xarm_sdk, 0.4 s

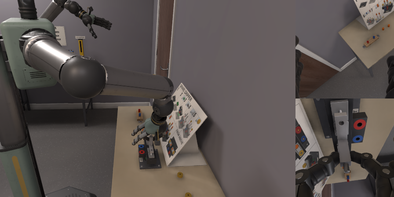R 444 -402 138, 7 43 -90, -94 34 9, 8, tips 0 -14 143, 23 77 145, 0 12 145, -23 78 145. L 450 308 527, 61 -55 -57, -79 -48 -38, 126, tips 0 76 145, 23 -74 147, 0 -74 147, -23 -74 147. Camera 77 -1025 657, 44 80 -41, 88 -47 3
right.set_servo_cartesian([444.3, -401.9, 137.7, 174.4, 25.2, -112.1])
right.set_gripper_position(57)
right.move_thumb(0.0, -13.9, 143.3)
right.move_index(23.0, 77.3, 145.1)
right.move_middle(0.0, 12.2, 145.5)
right.move_ring(-23.0, 78.2, 145.1)
left.set_servo_cartesian([450.1, 307.6, 527.2, -146.3, -47.1, -84.6])
left.set_gripper_position(850)
left.move_thumb(0.0, 75.7, 144.9)
left.move_index(23.0, -74.1, 146.5)
left.move_middle(0.0, -74.1, 146.5)
left.move_ring(-23.0, -74.1, 146.5)

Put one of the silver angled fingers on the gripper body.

right.set_servo_cartesian([442.8, -401.8, 132.8, 174.4, 25.2, -112.1])
right.set_gripper_position(0)
right.move_thumb(0.0, 18.8, 121.8)
right.move_index(23.0, 77.4, 145.0)
right.move_middle(0.0, -35.2, 107.2)
right.move_ring(-23.0, 78.1, 145.3)
left.set_servo_cartesian([448.8, 307.6, 527.7, -146.2, -47.2, -84.7])
